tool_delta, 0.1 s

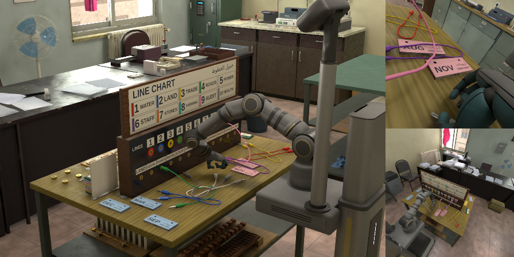R 103 915 2129, 2 93 37, 100 0 -7, 14, tips 14 21 90, 14 58 91, 5 36 60. Base. Camera 942, 0 32 95, 100 1 0

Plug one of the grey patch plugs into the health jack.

R500500500500500500501t500499500i500501500m500500502
